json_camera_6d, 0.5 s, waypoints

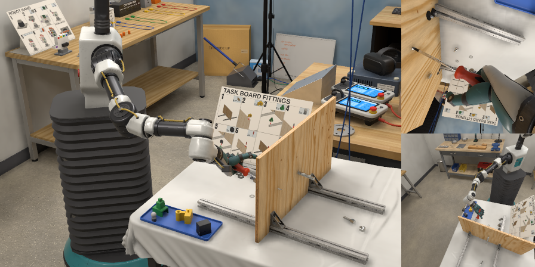R 157 86 1919, 80 -30 52, -8 81 58, 0, tips 53 16 119, 18 28 75, 5 34 69, -10 34 62, -24 37 53. Base. Camera 1853, -3 -90 -44
{"arm": {"position": [0.157, 0.086, 1.919], "rotation": [0.599, 0.504, -0.623, -0.078, 0.810, 0.581], "gripper": 0.000, "thumb": [0.053, 0.016, 0.119], "index": [0.018, 0.028, 0.075], "middle": [0.005, 0.034, 0.069], "ring": [-0.010, 0.034, 0.062], "little": [-0.024, 0.037, 0.053]}, "base": [0.000, 0.000, 0.000]}

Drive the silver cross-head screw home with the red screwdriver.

{"arm": {"position": [0.153, 0.104, 1.928], "rotation": [0.636, 0.390, -0.665, -0.266, 0.921, 0.286], "gripper": 0.000, "thumb": [0.053, 0.016, 0.119], "index": [0.018, 0.027, 0.075], "middle": [0.006, 0.036, 0.065], "ring": [-0.010, 0.037, 0.057], "little": [-0.023, 0.038, 0.053]}, "base": [0.000, 0.000, 0.000]}
